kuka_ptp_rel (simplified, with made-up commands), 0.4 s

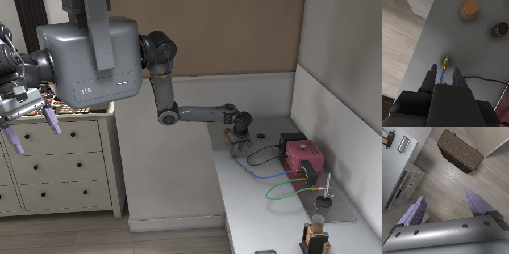R joints -5 119 33 139 -65 31 -36, 357 -277 539, 23 17 -96, 30 -95 -10, 94. L joints -17 6 66 91 -42 -94 142, 68 617 57, -34 9 -94, 26 97 0, 40. Torso joints 684. Base. Camera 1224 -344 962, -76 46 -46, 53 85 -3

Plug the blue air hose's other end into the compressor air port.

L: PTP_REL {A1 -2.90, A2 1.59, A3 -3.49, A4 -3.02, A5 0.66, A6 5.55, A7 0.00}
L: GRIP(28.2)
